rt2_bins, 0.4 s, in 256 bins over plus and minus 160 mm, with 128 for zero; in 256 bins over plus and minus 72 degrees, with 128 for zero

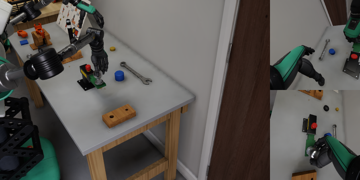R 544 -140 163, -15 -40 -90, 30 85 -43, 40, tips 12 18 124, 21 73 125, 4 73 125, -12 69 121, -27 71 110. L 602 114 302, 0 0 -100, -90 43 0, 96, tips 15 12 123, 21 -106 124, 4 -106 125, -13 -107 122, -28 -104 102. Base. Camera 287 -1305 946, 29 74 -61, 92 -39 -4

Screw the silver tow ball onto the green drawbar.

0 131 129 128 128 128 39 188 129 128 127 128 128 128 128 128 128 128 128 128 128 128 128 128 128 128 128 128 128 0 128 128 128 128 128 128 128 128 128 128 128 128 128 128 128 128 128 128
